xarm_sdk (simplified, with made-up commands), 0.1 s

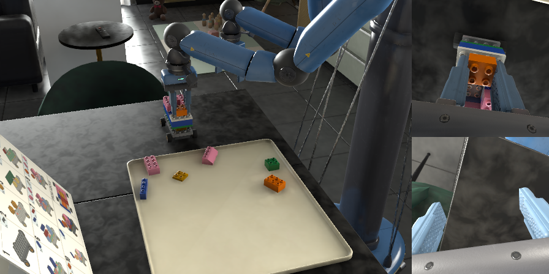R 283 -328 839, 1 -1 -100, -50 87 -1, 94. L 509 -89 860, 0 0 -100, 100 2 0, 30. Base. Camera 747 1131 1542, -21 -82 -53, -97 26 -1
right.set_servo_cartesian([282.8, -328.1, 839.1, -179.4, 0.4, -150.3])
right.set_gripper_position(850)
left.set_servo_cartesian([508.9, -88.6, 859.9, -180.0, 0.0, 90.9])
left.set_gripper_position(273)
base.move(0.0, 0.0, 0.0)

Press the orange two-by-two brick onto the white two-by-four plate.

right.set_servo_cartesian([282.8, -328.2, 839.1, -179.4, 0.4, -150.3])
left.set_servo_cartesian([508.0, -88.8, 856.6, -180.0, 0.0, 90.9])
left.set_gripper_position(4)
base.move(0.1, 0.0, 0.0)
